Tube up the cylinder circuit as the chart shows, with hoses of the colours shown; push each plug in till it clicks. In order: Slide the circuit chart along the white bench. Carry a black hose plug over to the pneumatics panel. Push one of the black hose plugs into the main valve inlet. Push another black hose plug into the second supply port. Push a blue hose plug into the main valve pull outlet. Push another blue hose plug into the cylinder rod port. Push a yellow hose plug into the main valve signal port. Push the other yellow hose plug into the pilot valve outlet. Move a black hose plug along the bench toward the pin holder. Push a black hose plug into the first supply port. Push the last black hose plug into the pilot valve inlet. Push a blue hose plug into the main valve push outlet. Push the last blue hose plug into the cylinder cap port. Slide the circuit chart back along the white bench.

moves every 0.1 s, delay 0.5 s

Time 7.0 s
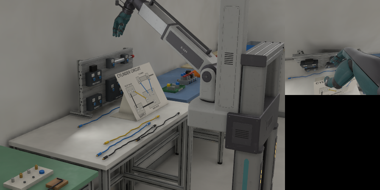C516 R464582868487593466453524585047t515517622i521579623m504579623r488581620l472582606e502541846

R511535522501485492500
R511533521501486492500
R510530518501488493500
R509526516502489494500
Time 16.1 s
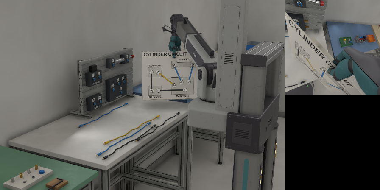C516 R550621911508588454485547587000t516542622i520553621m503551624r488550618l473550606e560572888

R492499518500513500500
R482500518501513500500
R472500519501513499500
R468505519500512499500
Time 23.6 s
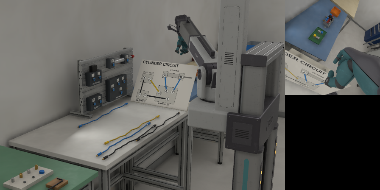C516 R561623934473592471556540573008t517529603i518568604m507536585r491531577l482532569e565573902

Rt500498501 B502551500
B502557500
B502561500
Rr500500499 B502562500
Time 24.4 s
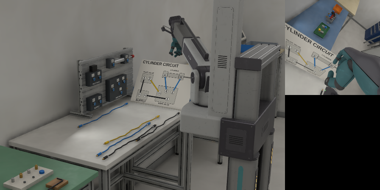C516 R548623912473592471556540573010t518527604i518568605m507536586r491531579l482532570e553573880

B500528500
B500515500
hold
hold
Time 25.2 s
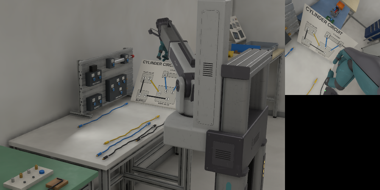C516 R529623877473592471556540573010t517527604i518568605m507536586r491531578l482532570e534573846

R504522494504513499500
R505526493504515498500
R506527493505517498500
R505528493505517498500
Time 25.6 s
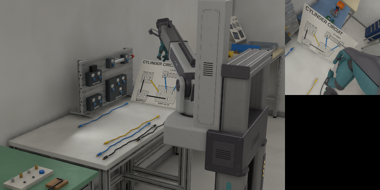C516 R529623877473592471556540573010t517527604i518568605m507536586r491531578l482532570e534573846

R505528492505517497500
R505529492505517497500
R505529492505518497500
R505529493504518496500
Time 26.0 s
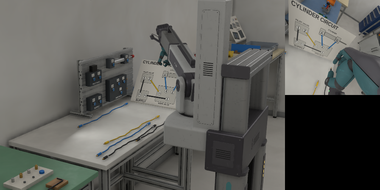C516 R532632875469593481569535563010t517527604i518568605m507536586r491531578l482532570e534582840

R505529493504517496500
R505529492504517496500
R505529492503517495500
R505529493503517495500
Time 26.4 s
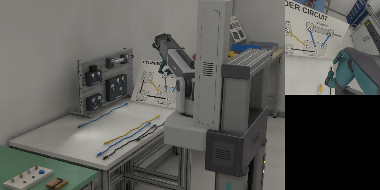C516 R534645872470595497585529545010t517527604i518568605m507536586r491531578l482532570e533594834

R504529493503518495500
R504530493503518495500
R505530494502517495500
R505529494502517495500
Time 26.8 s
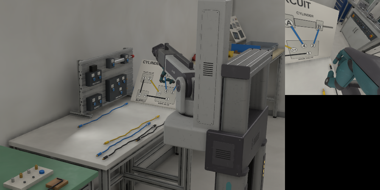C516 R538658870476596511595521522010t517527604i518568605m507536586r491531578l482532570e530606830

R504527494502516495500
R503525494501515495500
R503523495500513495500
R503521496500512496500
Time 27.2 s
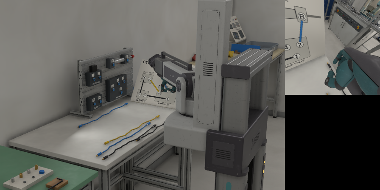C516 R541671867487597521599514496010t517527604i518568605m507536586r491531578l482532570e525619830

R503518496500511497500
R502516497500509497500
R501513497500507497500
R501510498500506498500
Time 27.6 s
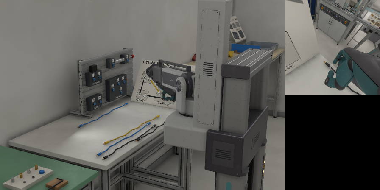C516 R544683864501597525596507472010t517527604i518568605m507536586r491531578l482532570e522631832

R500506499
hold
hold
hold
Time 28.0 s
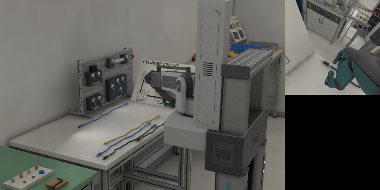C516 R545692862510596525590502457010t517527604i518568605m507536586r491531578l482532570e521639835

hold
hold
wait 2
R510506502500501499500
R520513505
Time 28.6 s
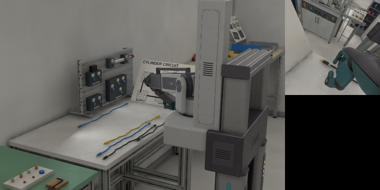C516 R546695862513596524588500452010t517527604i518568605m507536586r491531578l482532570e520642836

R519516505
R513515503
R506514501
R502512501
R500507500
hold
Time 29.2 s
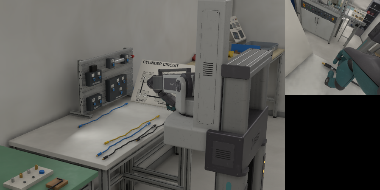C516 R552698863514596524587500451010t517527604i518568605m507536586r491531578l482532570e524645838

Ri499501501
hold
Rt500502500i500500501
Rt500505500i500496500
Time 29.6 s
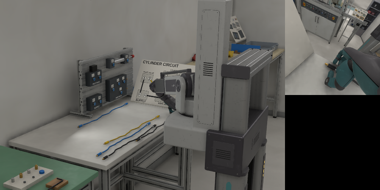C516 R554704864514596524587500451010t518527604i518568604m507536586r491531578l482532570e527650839

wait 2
Rt499502501i500496501
Rt499502501
Rt499502501i500496500
Rt500503500i501496499
Rt500503500i501496499
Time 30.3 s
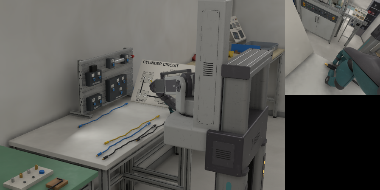C516 R555704863514596524587500451005t518530603i518565604m507536586r491531578l482532570e527650838

Rt500503501i501496499
Rt499501500i500498499
Rt500506497i501494496m500499497r500499497l501500498
Rt501511494i502490493m500498496r500499496l502499496
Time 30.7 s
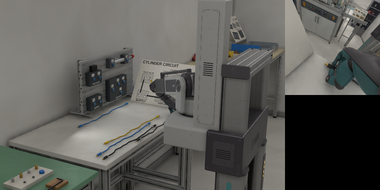C516 R554704863514596525587500451000t518533603i519560604m507536586r491531578l482532570e527650838

Rt501511494i503489492m500498496r500499496
Rt500512494i502487492m500498496r500499496l502500496
Rt500512494m500498496r500499496l502500496
Rm500499496r500499496
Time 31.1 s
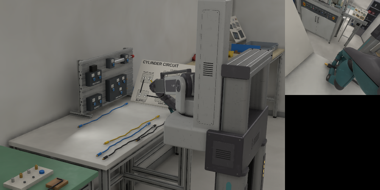C516 R554704863514596525587500451000t518535603i519558604m507536586r491531578l482532570e527650838

Rm500499496r500499496l501499496
Rm500499496r500499496l500499496
Rt501514491i502486491m500499496r500499496
R499499500502500499500t501515490i502485490m500499496r500499496l500500498
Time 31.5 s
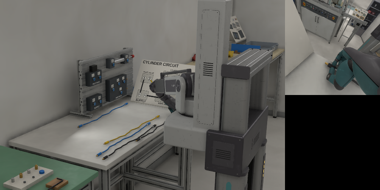C516 R554704863514596525587500451000t519537603i519557602m507534582r492530574l483531566e527650838

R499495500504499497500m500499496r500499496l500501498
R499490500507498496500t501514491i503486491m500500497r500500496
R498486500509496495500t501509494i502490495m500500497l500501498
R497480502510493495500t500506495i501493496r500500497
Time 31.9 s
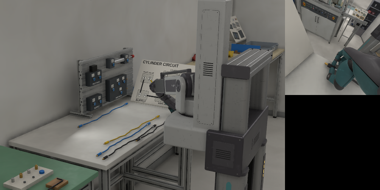C516 R554704863514596525587500451000t519537603i520557603m507533577r492529570l484530561e527650838

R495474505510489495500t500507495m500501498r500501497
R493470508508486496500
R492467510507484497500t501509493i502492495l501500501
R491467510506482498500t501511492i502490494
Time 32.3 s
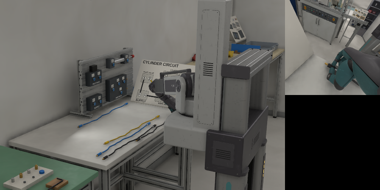C516 R555702864516594531588500453000t518537604i519557603m507531572r492528566l483531557e526649835

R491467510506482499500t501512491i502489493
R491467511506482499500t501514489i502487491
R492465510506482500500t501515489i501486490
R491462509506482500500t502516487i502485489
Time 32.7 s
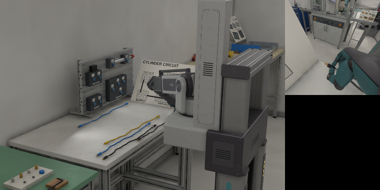C516 R553690866516587546594500467000t518537604i519556603m507532570r492528564l483531556e524643826

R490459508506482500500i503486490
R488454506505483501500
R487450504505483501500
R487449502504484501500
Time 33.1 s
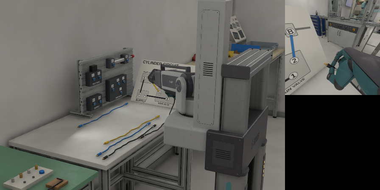C516 R549676871504583556600499494000t518537604i520556603m507533570r492529564l483531556e526632819

R487449500502486501500
R487449498502487500500
R487449497501488500500
R486449496501489501500
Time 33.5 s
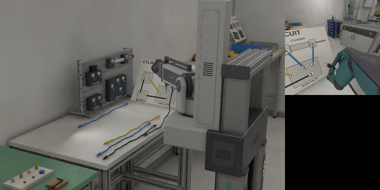C516 R544657875487578561598500520000t519537605i520556603m507533570r492529564l483531556e530619812

R486449495501489500500
R486449495500489500500
R486449495500490500500
R485449495500490500500t501517485i503486491
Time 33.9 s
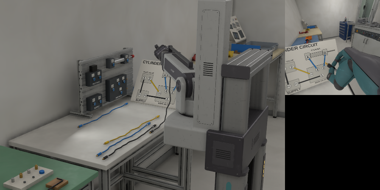C516 R538634875474576559591499541000t519537605i519556603m507533570r492529564l483531556e533602808

R483450494500489501500
R480452492500489501500
R475455489500490500500
R469462485500491500500
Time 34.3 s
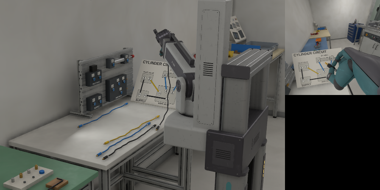C516 R532611873464576554583500556000t519537605i519556603m507533570r492529564l483531556e535583805

R463468482500492500500
R458477479500493500500
R455485476499494500500
R453493474499496500500
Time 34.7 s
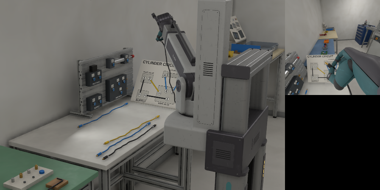C516 R525589869456576548573500568000t519537605i519556603m507533570r492529564l483531556e534564803

R453500474499497499500
R453504474499497499500
R452505474
R452506474499498500500
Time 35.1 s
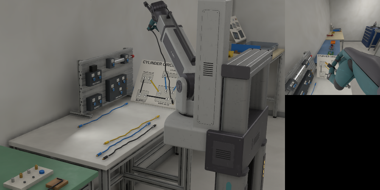C516 R510574861451576542564499577000t519537605i519556603m507533570r492529564l483531556e526552797

R453507474499498500500t501517484i503487492
R453510476499498499500
R453514480498498498500
R458524489498498498500
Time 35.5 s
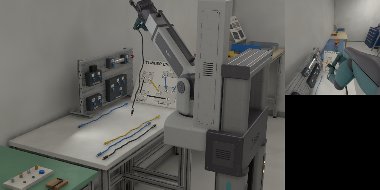C516 R489573849450577539561499580000t519537605i519556603m507533570r492529564l483531556e511551788

R467535500498498497500
R482541514498498496500
R496543525499498496500
R507543532499499496500
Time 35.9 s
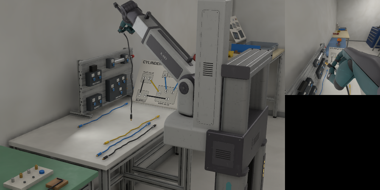C516 R469576837450578538559499581000t519538605i519556604m507533570r492529564l483531556e494553779

R512541534499500496500
R515539534499500496500
R516539534499500496500
R516540535500501496500
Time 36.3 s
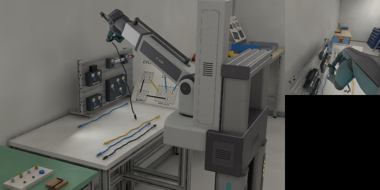C516 R455590836453581534557498582000t519538605i519556604m507533570r492529564l483531556e481563780

R515540534500501496500
R515540533499500496500
R516540532499500495500
R517541532499500494500
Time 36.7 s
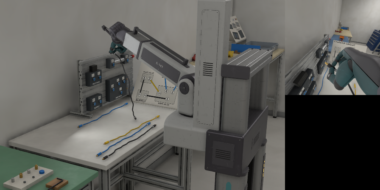C516 R459608850458585533556496583000t519538605i519556604m507533570r492529564l483531556e483577792

R517541531499499494500
R517541530499499495500
R517542529499499494500
R517543529499499493500
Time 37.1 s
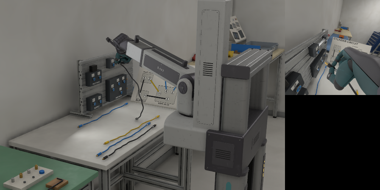C516 R466626865463587532556494583000t519538605i519556604m507533570r492529564l483531556e486591805

R517542528498499493500
R516541526498499494500t501517483i503487492
R515538523499500494500
R513533520499500495500
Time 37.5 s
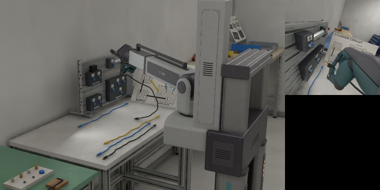C516 R473645878470591530554491584000t519538605i519556604m507533570r492529564l483531556e489605817

R512530519499499495500
R510527517499499495500
R508523514500500496500
R507518511500500497500
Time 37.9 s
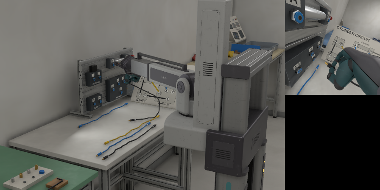C516 R480664890478594526551488585000t519538605i519557604m507533570r492529564l483531556e492620829

R506514508t500513486i502490495
R503509505500500499500t500508491i501494497l500499500
R500502502500500499500t500507492
R499499500l500500501
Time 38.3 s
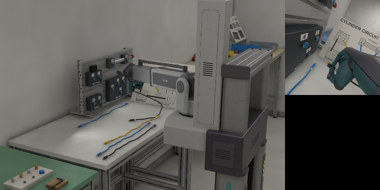C516 R486677898485596524549486586000t519538604i519557604m507533570r492529564l483531556e494631838

hold
hold
hold
hold
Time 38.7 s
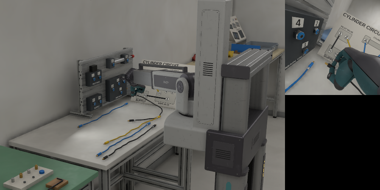C516 R489684902488596524548484586000t518538604i519557605m507533570r492529564l483531556e495637842

R500500499
hold
hold
hold
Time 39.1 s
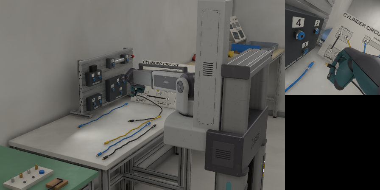C516 R489684902488596524548484586000t518538603i519558605m507533570r492529564l483531556e495637842

hold
hold
hold
R490499505
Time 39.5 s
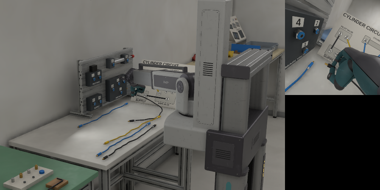C516 R489684901488596524548484586000t518538603i519558605m507533570r492529564l483531556e495637841

R482499511
R480500513501500501500
R480500512
R482499511
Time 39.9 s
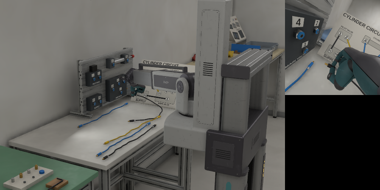C516 R489684901488596524548484586000t518538603i519558605m507533570r492529564l483531556e495637841

R485499509500500501500
R487500507t501506495i502492496
R490500506501500501500
hold
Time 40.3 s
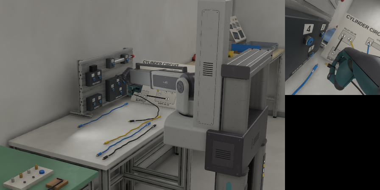C516 R483684905488596525548484586000t518538603i519558605m507533570r492529564l483531556e490637845

hold
R499500500
hold
hold
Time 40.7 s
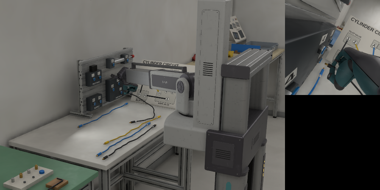C516 R476684909487596525549485586000t518538603i519558605m507533570r492529564l483531556e484637849

hold
hold
hold
Rt501505497i501492494
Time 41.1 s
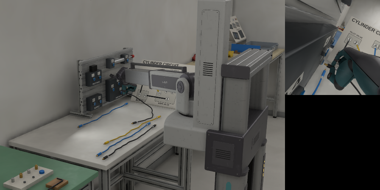C516 R475684910486596526549484586000t518539602i520558605m507533570r492529564l483531556e483637850

hold
hold
hold
hold
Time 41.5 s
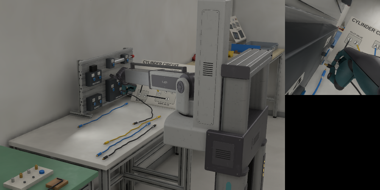C516 R475684910486596526549484586000t518539602i520558605m507533570r492529564l483531556e483637850

hold
R500499501
R501499502
R500499502
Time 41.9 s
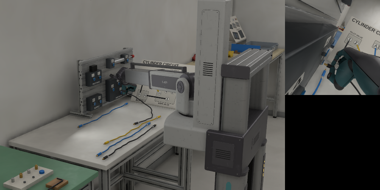C516 R475684910486596526549484586000t519539602i521558605m507533570r492529564l483531556e483637850

hold
R498499501t501504498i500491494
R497500501
hold
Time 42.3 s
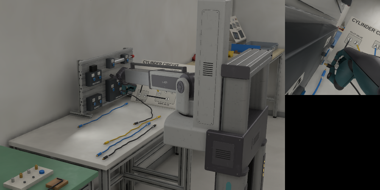C516 R475684910486596526549484586000t519539602i521558605m507533570r492529564l483531556e483637850

R498500500
R498500501
R498500501t499507496i500492495
Rt500509496i501493495l501500501
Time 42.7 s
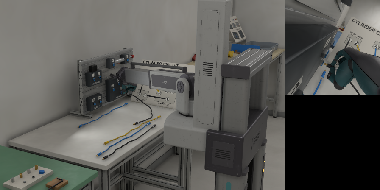C516 R475683911486596526549484586000t519539602i521558605m507533570r492529564l483531556e483637851

Rt500511495i501491494
Rt501513493i501489493
Rt502515491i503488491
Rt502516490i503487490
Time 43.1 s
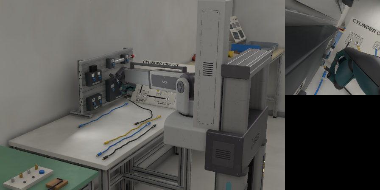C516 R474683911486596526549484586000t519540602i521552601m507533570r492529564l483531556e482637851

Rt502514491i503489491m500499499r500500498l501500499
R504498496t502511493i503492493m500499500r500500499l501500500
R514494488t501501498i501501498m500500505r499500503l501500505
R514493476500498500500t499490500i499514503m500503513r499500506l500501511
